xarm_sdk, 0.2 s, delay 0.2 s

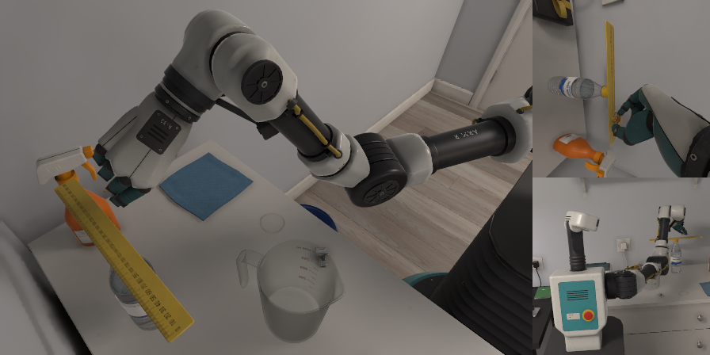R 668 -536 266, 31 -59 -74, 86 51 -5, 9, tips 15 31 124, 15 64 125, 7 45 63, -10 43 56, -22 42 51. Camera 752 -180 606, -49 -50 -72, -71 70 0
arm.set_servo_cartesian([667.8, -536.1, 265.8, -175.9, 41.9, 123.6])
arm.set_gripper_position(81)
arm.move_thumb(15.0, 30.7, 123.7)
arm.move_index(15.1, 64.4, 125.1)
arm.move_middle(6.5, 45.3, 62.8)
arm.move_ring(-10.1, 42.7, 55.8)
arm.move_little(-21.8, 41.7, 50.9)

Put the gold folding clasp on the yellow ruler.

arm.set_servo_cartesian([695.6, -525.6, 269.9, -178.2, 43.9, 103.8])
arm.set_gripper_position(0)
arm.move_thumb(15.5, 37.5, 121.8)
arm.move_index(16.2, 56.6, 123.0)
arm.move_middle(6.5, 45.5, 62.9)
arm.move_ring(-10.2, 42.9, 55.5)
arm.move_little(-21.1, 41.0, 50.8)
